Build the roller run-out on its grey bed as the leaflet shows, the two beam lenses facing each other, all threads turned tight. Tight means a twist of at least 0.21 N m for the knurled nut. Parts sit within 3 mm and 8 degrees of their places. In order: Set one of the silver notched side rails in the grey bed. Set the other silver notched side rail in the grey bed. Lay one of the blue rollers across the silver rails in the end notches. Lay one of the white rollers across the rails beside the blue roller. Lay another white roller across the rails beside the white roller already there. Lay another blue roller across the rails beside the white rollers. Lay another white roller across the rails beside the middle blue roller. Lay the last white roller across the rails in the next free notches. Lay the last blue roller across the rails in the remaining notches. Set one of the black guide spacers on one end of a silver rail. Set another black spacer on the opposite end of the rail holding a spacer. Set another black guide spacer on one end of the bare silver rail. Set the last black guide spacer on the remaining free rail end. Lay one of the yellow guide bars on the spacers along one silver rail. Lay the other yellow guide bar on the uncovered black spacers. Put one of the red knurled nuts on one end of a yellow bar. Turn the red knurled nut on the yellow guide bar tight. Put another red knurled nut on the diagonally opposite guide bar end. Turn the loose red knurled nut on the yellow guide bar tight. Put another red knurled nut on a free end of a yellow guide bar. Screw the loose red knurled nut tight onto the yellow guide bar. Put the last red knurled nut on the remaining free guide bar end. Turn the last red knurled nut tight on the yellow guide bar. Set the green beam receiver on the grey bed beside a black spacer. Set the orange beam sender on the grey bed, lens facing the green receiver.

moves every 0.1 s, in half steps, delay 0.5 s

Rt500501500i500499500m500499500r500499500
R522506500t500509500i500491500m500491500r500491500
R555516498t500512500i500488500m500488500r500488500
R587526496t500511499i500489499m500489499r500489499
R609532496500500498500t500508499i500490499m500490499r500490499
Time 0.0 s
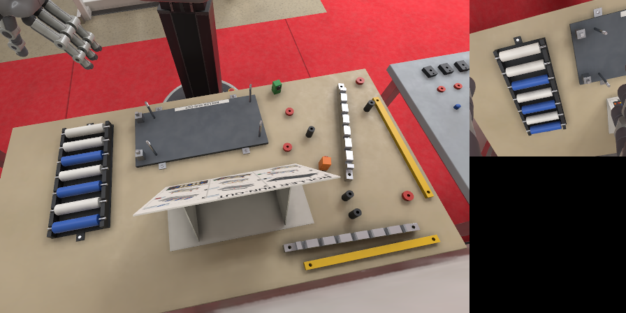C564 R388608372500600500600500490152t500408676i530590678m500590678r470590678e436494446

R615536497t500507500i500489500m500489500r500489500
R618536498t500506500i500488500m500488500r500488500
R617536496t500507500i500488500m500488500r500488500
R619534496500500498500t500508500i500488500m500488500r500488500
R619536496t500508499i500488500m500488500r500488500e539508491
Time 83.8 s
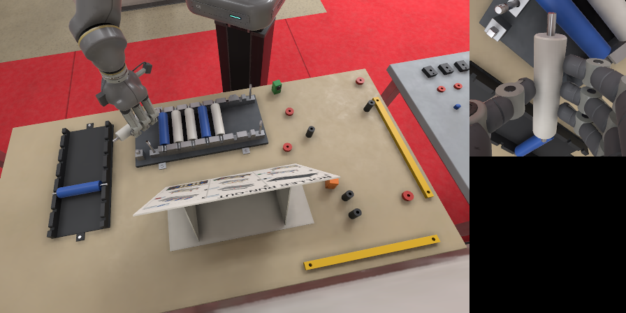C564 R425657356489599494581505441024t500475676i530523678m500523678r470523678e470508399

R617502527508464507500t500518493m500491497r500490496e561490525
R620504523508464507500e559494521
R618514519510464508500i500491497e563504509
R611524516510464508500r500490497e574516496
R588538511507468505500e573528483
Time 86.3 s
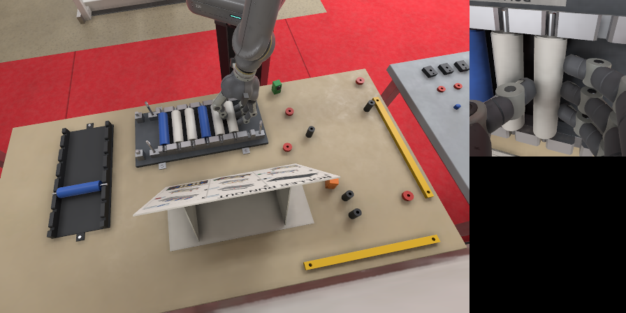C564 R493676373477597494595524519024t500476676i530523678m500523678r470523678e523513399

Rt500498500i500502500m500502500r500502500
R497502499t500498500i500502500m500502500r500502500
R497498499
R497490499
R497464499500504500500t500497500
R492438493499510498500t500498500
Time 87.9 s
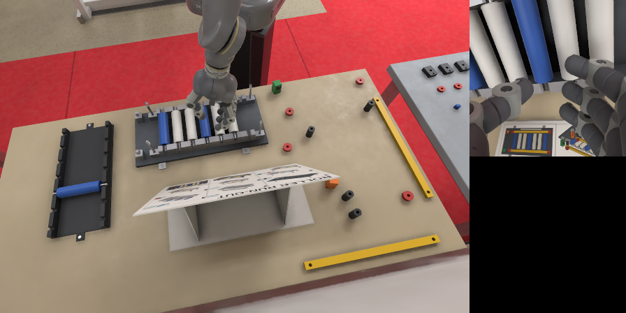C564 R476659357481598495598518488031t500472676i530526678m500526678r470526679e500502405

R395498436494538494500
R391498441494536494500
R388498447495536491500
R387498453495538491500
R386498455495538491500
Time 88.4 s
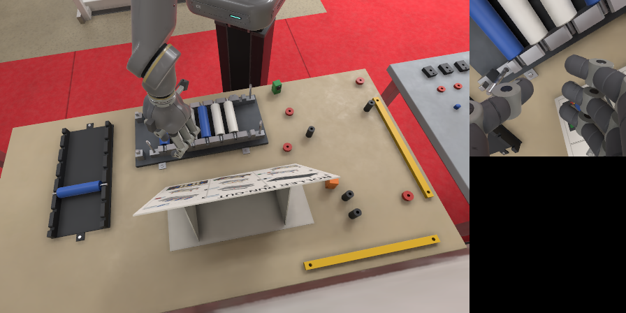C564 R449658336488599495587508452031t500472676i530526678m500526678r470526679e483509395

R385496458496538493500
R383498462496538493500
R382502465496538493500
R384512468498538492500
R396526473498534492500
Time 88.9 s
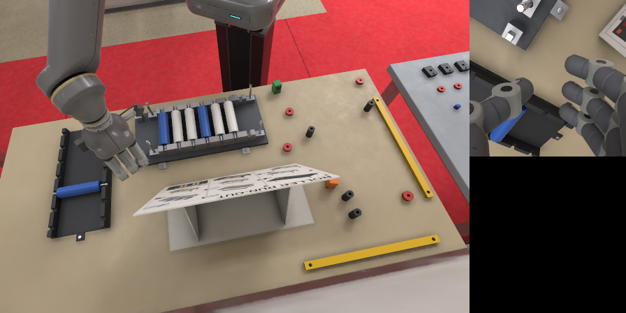C564 R418657321494600495565500424031t500472676i530526678m500526678r470526679e465520386

R424542482497528495500
R457546490498522497500
R483530494
R498510497
hold
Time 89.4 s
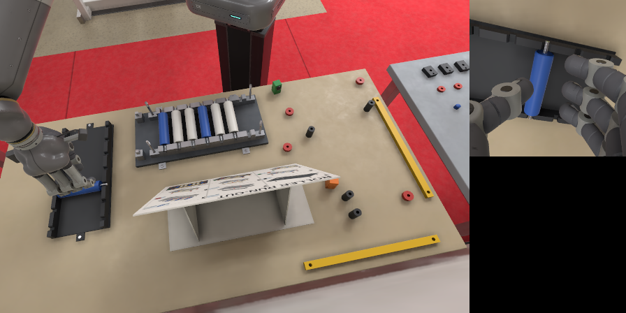C564 R386659311500600495533495406031t500472676i530526678m500526678r470526679e446539379

hold
R500526504
R501552509500502500500
R500560507e498532489
R499552503
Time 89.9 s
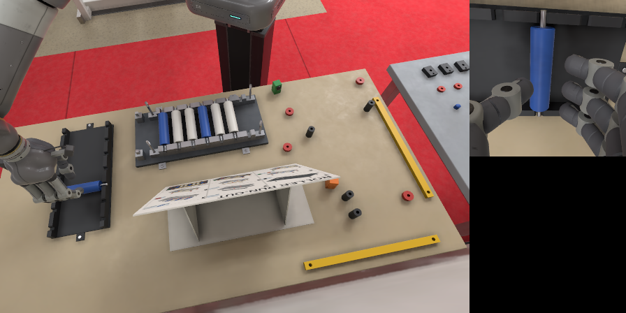C564 R378666309502600494520494402031t500472676i530526678m500526678r470526679e438554377

R501530502
R500510500
hold
hold
Rt500504501i500494500m500494500r500494500
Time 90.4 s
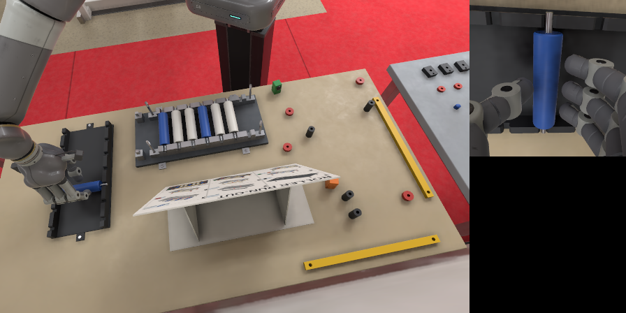C564 R378677310502600494519494402031t500472676i530526678m500526678r470526679e437558376

R500502500t500504501
Rt500499500i500494500m500494500r500494500
R501504502t500505498i500498499m500498499r500497499
R501506502t500514494i500495497m500495497r500494497
R501500502t500522492i500492497m500492497r500491496
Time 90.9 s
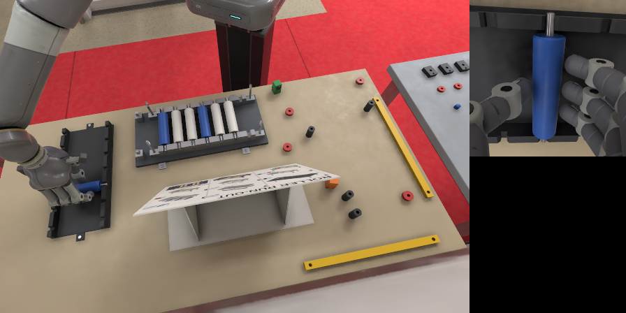C564 R378679310502600494519493402031t500472676i530526678m500526678r470526679e437561375

R501472502500498500500t500520493i500492497m500491497
R505440501499494503500t500521492i500490497m500490497r500489496
R526418505500482504500m500489496
R554418513501472506500
R583436519502468508500
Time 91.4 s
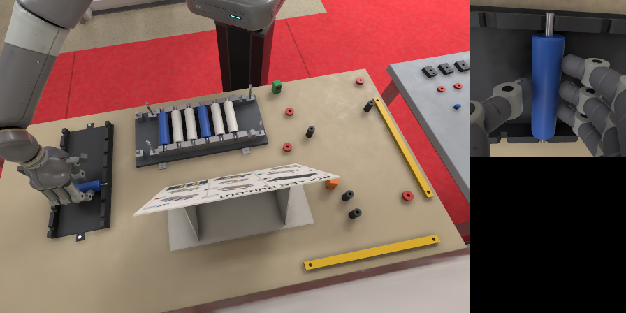C564 R378680310502600493519493402025t500473676i530522678m500522678r470522678e437561375

R604456527502466508500
R615476530504464507500
R619490533504464507500
R618502535504466507500
R614504537504466507500
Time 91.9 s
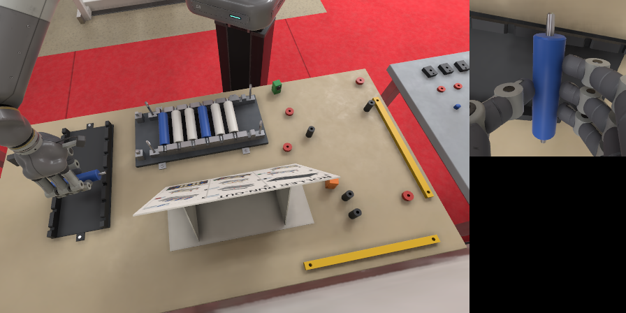C564 R386663312498600493535494406024t500475675i530522678m500522678r470522678e443545378

R614506540504466507500
R614506545504464507500e568462518
R612506548506464506500
R611506551507466508500
R607506556507466508500
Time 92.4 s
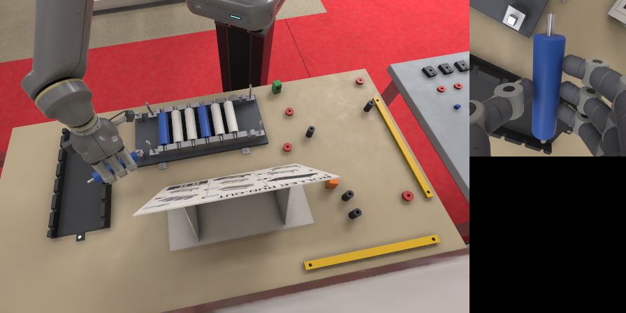C564 R418659321493600494564500423024t500475675i530522678m500522678r470522678e461523385

R604506560507466508500
R602506563507466508500
R601506566506466506500
R599506570506466506500
R596506574508466507500
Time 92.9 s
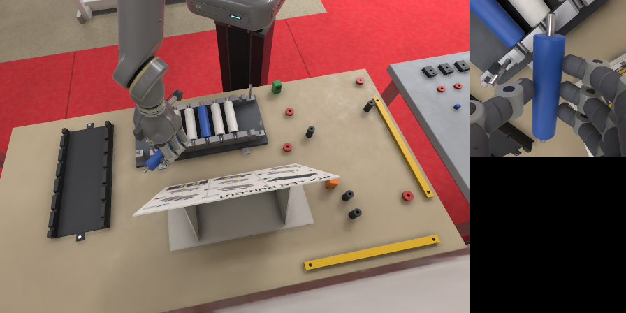C564 R449660334487599494586508449024t500475675i530522678m500522678r470522678e479513390

R594506575510466508500
R594506575508466507500
R590508575508468507500
R582512573508470507500e574502536
R560522555507476505500e564512518
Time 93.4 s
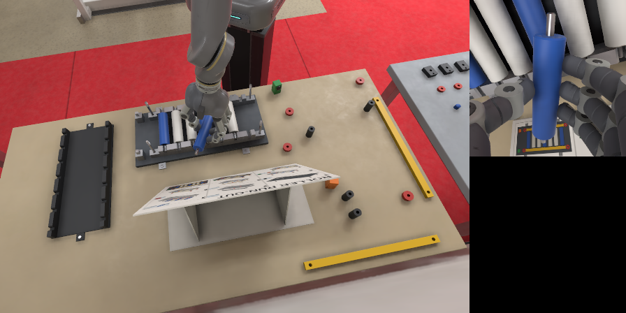C564 R477662353482598494597516481024t500475675i530522678m500522678r470522678e498506399

R538530533505482504500e546520499
R517522513503490501500e521514492
hold
R500498500
hold
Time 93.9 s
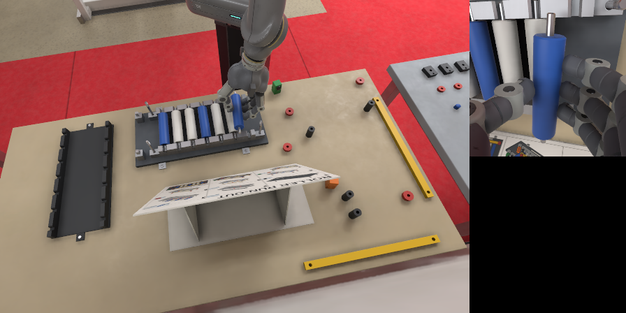C564 R501665373477597495596523512024t500475675i530522678m500522678r470522678e518504409

R500502500
R502514499
R503524498500498500500
R502524499
R500520500
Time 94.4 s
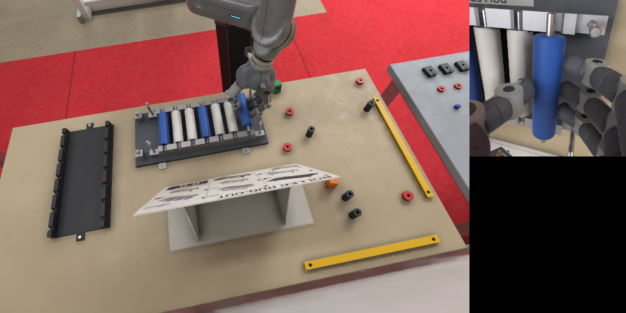C564 R504669376476597495595524519024t500475675i530522678m500522678r470522678e525507409

R500518500
R500516500
R500510500
hold
hold
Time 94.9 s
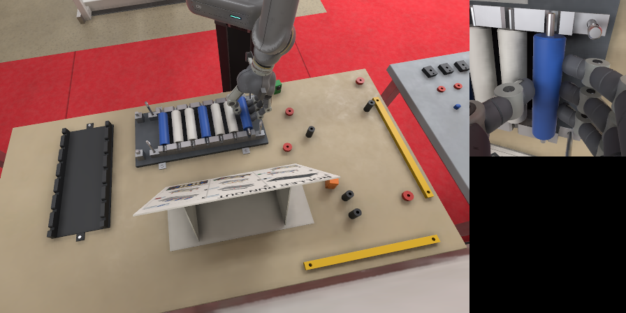C564 R505674375476597495595524520024t500475675i530522678m500522678r470522678e528512405

hold
Rt500519493m500490497
R500502500t500509497i500495498m500495498r500495498
Rt500499500i500501500m500501500r500501500
Rt500498500i500502500m500502500r500502500
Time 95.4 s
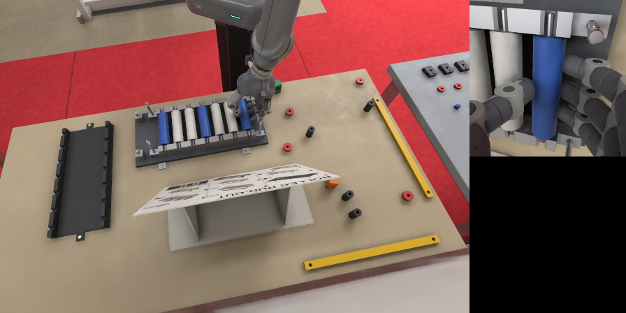C564 R505676375476597495595524519024t500475675i530522678m500522678r470522678e529514403

R498500501t500498500i500502500m500502500r500502500
R497498499
R497492499
R500466500
R500442500i500501500m500501500r500502500
R499436503
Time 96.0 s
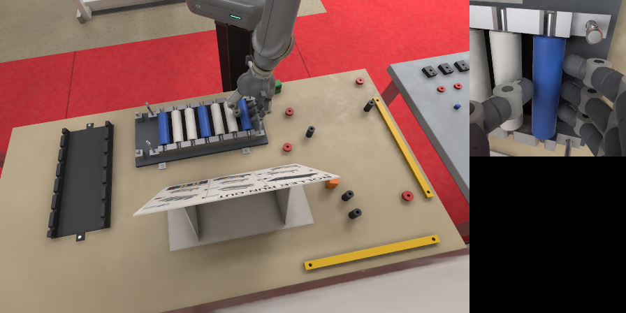C564 R505676376476597495595524519027t500473675i530524678m500524678r470524678e530514403

R498444501
R501468497m500501500
R500490500
hold
hold
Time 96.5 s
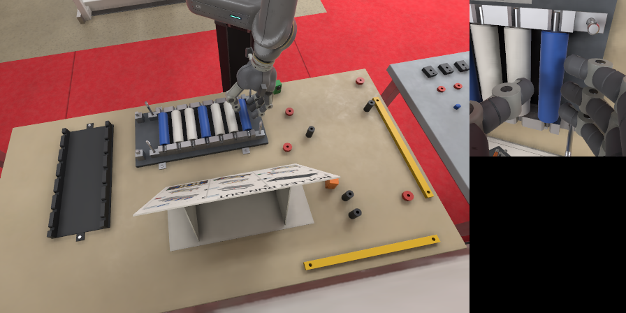C564 R505667375476597495595524520029t500472675i530525678m500525678r470525678e525508408

R500500500t500496502i500506502m500503501r500505501
Rt500481506i500523504m500519505r500522504
Rt500458506i500563499m500541505r500566498
Rt500444500i500576488m500549501r500577488
Rt500453495i500565480m500545495r500563480
Ri500540479r500531484
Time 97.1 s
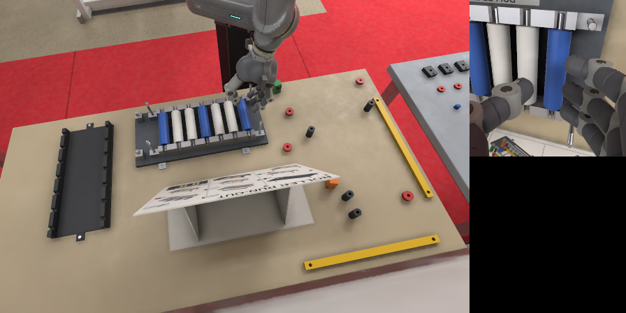C564 R505661376476597495595524520031t500472675i530526678m500526678r470526678e519502415

Rt500486495i500520485r500516489
Ri500509492r500511491
Ri500505496r500509493
R518502494501502497500t500506499m500492499r500506495
R549504485500504493500t500512500m500489500
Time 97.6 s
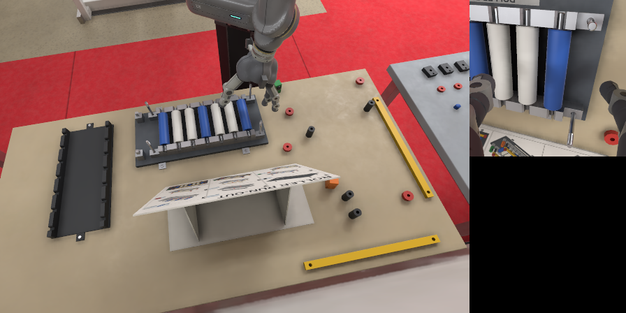C564 R505661376476597495595524520133t500421680i530604672m500577682r470604672e519502415

R578506475500506488500t500512500m500490500
R601508471502506483500t500510500m500489500
R611510468502508480500t500508500m500490500e505516474
R614510466502508480500t500506499m500490499e509520472
R614510466502508480500t500506499m500490499e506522466
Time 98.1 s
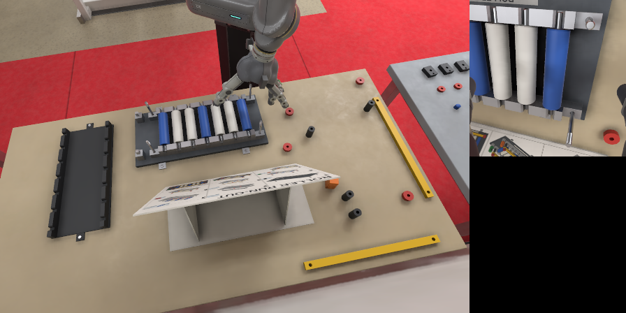C564 R508662375478597496596523518149t500412676i530625657m500584679r470624657e519503414

R612508465504506479500t500506500m500489500e507524464
R600508469502506480500t500507500m500488500e506524466
R584508477502506483500t500508500m500488500e504520472
R554504485t500509500m500488500e502514480
R521500492501502495500t500509500m500488500e497506490
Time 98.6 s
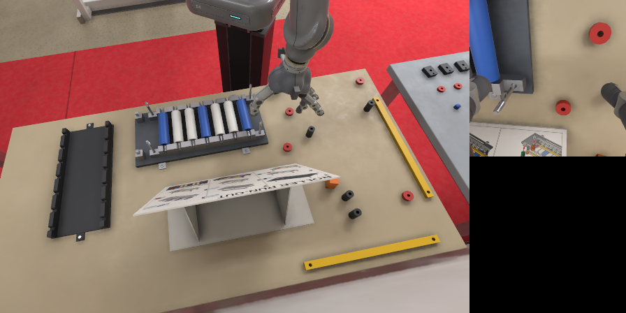C564 R534664367491600498599509512121t500426676i530625657m500569678r470625657e521506408

R503500498t500509500m500488500e495502496
R498500501499500498500t500509500m500488500
Rt500509500m500488500
R500500500t500509500m500488500
Rt500511500m500495500
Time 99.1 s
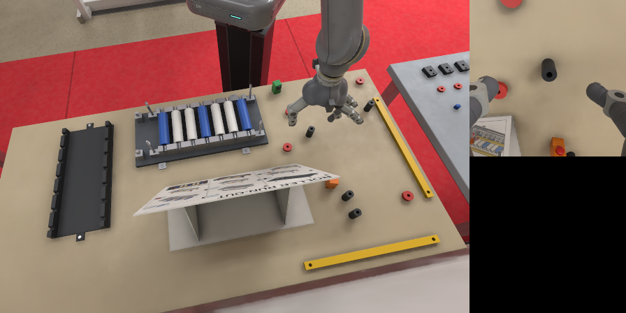C564 R559666360505600500600495507093t500435676i530625657m500552678r470625657e524512401

Rt500512500m500496500
Rt500512500m500498500
Rt500512500
Rt500501500m500498500
Rt500506498i500498502m500489497r500497503
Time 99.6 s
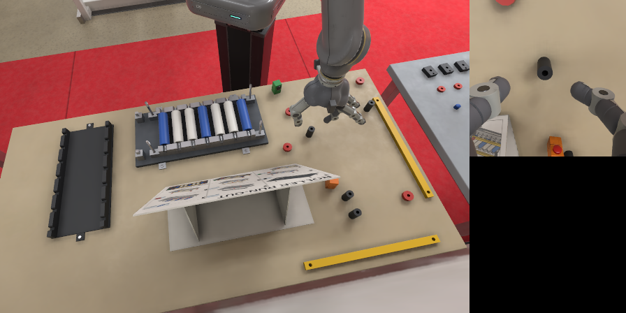C564 R559666360506600500600494507063t500448676i530625657m500534678r470625657e524512401

Rt500505500i500499500m500499500r500500501
Rt500505500m500502501
Rt500504500i500501499r500501499
Ri500505496
R498504501i500505496
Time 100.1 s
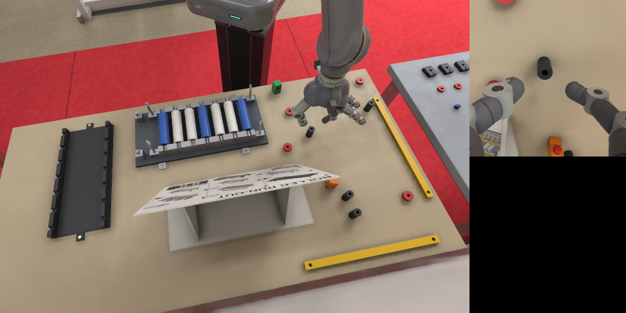C564 R559666360506600500600494507044t500462676i530625657m500530678r470625657e524512401

R498520501t500501500r500503497
R497536502r500503497
R497544499
R499544498
R500540500
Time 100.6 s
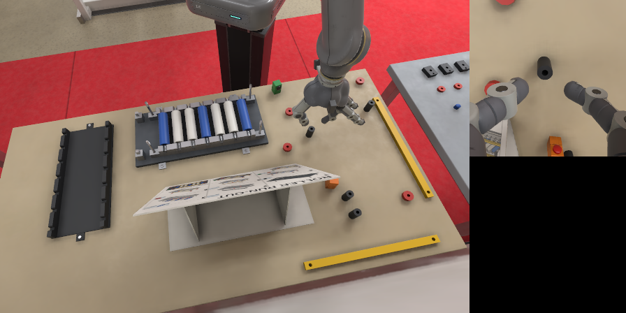C564 R559666360506600500600494507038t500467676i530622660m500529678r470623659e524512401

R500532500
R500516500
R498504501
hold
hold
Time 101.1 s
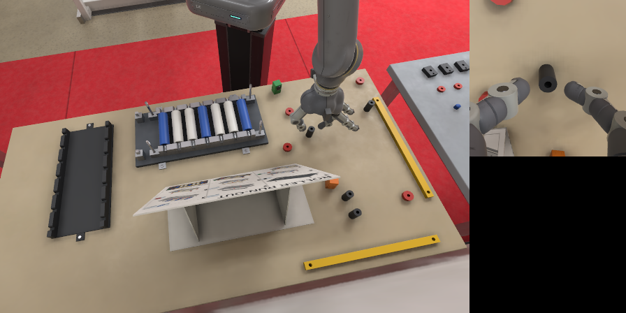C564 R558675360506600501600494507037t500468676i530623658m500529678r470622659e527518395

Rt500504500m500494500r500503498
Rt500511500m500488500
Rt500511500
Rt500510500m500494499
Rt500505500m500497499
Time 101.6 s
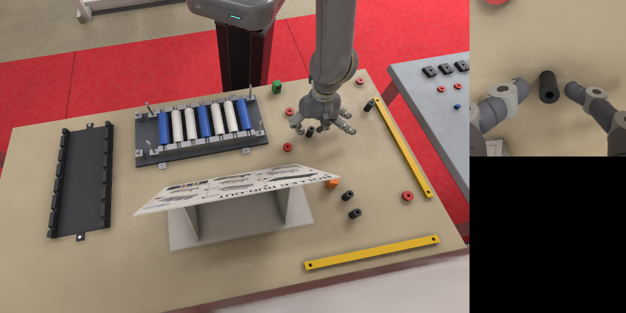C564 R558680360506600500600494507037t500468676i530623658m500529678r470622659e528521393

Rt500502499i500501499m500492497r500499501
Rt500507497i500497502m500481493r500494505
Rt500512495i500493506m500476490r500493506
R498492501t500512495i500491507m500480492r500492506
R488468500t500513495i500493505r500492506
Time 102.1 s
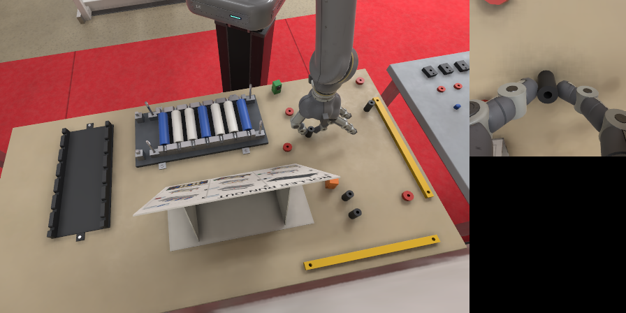C564 R558680360506600500600494507018t500478676i530623658m500520679r470624657e528521393

R469442499t500512496i500494504m500482493r500492506
R435428496t500511496i500493504m500483493r500492505
R406428494i500493504r500492505
R392432494t500510496i500493504m500484494r500492505
R390434495i500492504r500492505
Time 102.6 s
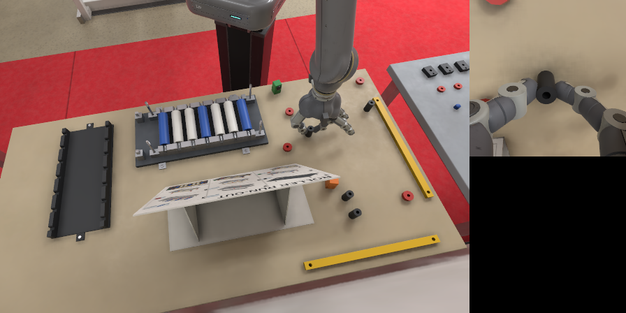C564 R558678360506600500600494507015t500478676i530614666m500516678r470617663e528521393

R394438493r500492504e436458545
R404450494501498502500i500494503r500493503
R428478496i500495502r500495502
R454502497r500496502
R477506497
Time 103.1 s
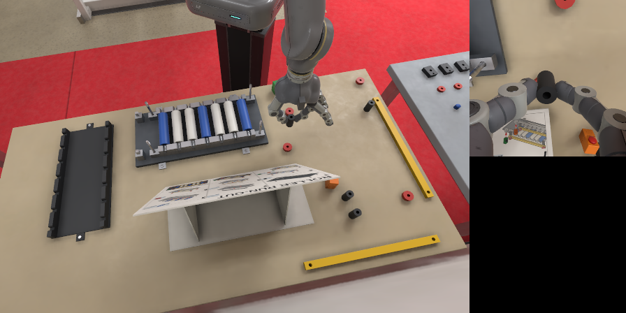C564 R536659358506600500600494507015t500478676i530604672m500517678r470605671e510506402

hold
hold
R500500500
R500502500
R502508499
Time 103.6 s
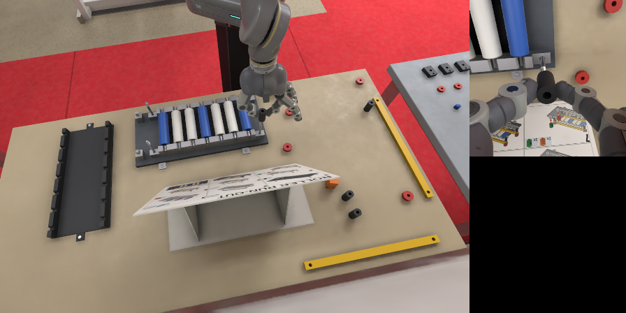C564 R516652357506600500600494508015t500478675i530595676m500517678r470595676e497500409

R503514501
R503514501
R501510502
R500508500
R500508500
